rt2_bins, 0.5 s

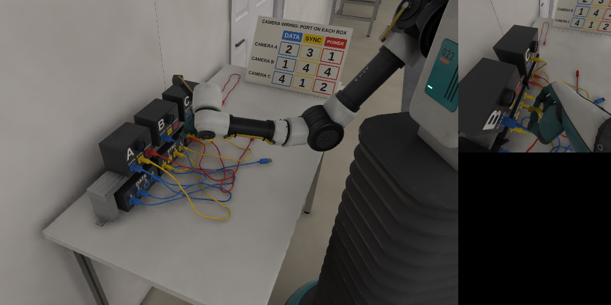R 560 -373 119, 57 -8 -82, -54 -79 -29, 1, tips 17 36 106, 19 58 107, 6 45 63, -10 43 56, -22 42 51. Base. Camera 581 479 722, -15 -77 -62, -98 18 1

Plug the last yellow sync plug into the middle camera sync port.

0 129 128 128 128 128 128 255 128 127 129 128 128 128 128 128 128 128 128 128 128 128 128 128 128 128
